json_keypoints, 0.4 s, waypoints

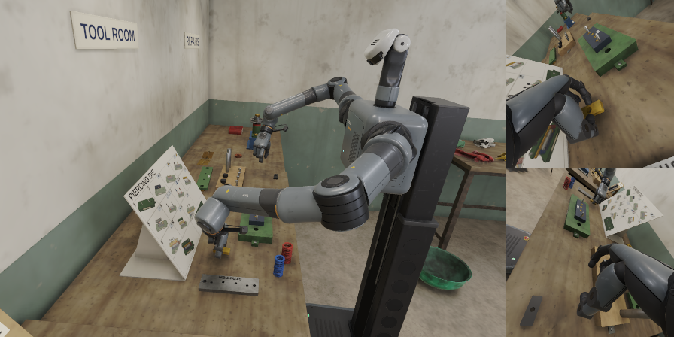R 438 -421 111, -1 -2 -100, 37 93 -3, 34, tips 17 12 112, 27 81 113, 6 44 75, -13 40 67. L 526 212 21, 0 0 -100, -10 100 0, 8, tips 17 -29 107, 25 -62 109, 6 -44 66, -13 -41 58. Base. Camera 385 976 633, 7 -92 -38, -99 -10 6
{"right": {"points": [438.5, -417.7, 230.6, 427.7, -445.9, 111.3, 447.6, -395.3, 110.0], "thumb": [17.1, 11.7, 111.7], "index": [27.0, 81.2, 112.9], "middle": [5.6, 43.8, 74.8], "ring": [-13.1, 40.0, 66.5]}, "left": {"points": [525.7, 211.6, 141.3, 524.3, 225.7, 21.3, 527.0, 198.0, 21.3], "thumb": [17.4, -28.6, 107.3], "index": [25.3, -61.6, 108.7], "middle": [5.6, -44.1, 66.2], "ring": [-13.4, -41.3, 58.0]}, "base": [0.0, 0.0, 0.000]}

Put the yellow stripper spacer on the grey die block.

{"right": {"points": [437.9, -418.1, 230.8, 427.1, -446.3, 111.5, 447.1, -395.5, 110.1], "thumb": [16.9, 11.4, 111.6], "index": [27.0, 81.9, 113.6], "middle": [5.6, 43.8, 74.4], "ring": [-13.3, 40.4, 65.7]}, "left": {"points": [502.6, 135.3, 191.8, 501.5, 145.7, 71.9, 503.8, 125.8, 71.8], "thumb": [18.4, -32.3, 105.5], "index": [25.3, -55.6, 106.0], "middle": [5.6, -44.2, 63.7], "ring": [-13.4, -42.1, 56.4]}, "base": [-0.1, 0.0, 0.000]}
